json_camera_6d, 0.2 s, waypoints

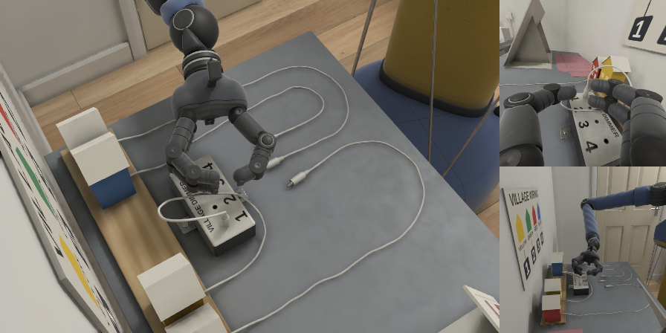R -31 25 831, 21 90 -38, -97 15 -18, 19, tips 0 -22 158, 15 20 160, -15 20 160. Camera 813, -1 -51 -86
{"arm": {"position": [-0.031, 0.025, 0.831], "rotation": [0.104, -0.409, -0.907, -0.972, 0.152, -0.180], "gripper": 0.019, "thumb": [0.000, -0.022, 0.158], "index": [0.015, 0.020, 0.160], "middle": [-0.015, 0.020, 0.160]}}

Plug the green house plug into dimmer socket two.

{"arm": {"position": [-0.026, 0.013, 0.828], "rotation": [0.227, -0.370, -0.901, -0.923, 0.213, -0.320], "gripper": 0.019, "thumb": [0.000, -0.022, 0.159], "index": [0.015, 0.020, 0.160], "middle": [-0.015, 0.020, 0.160]}}
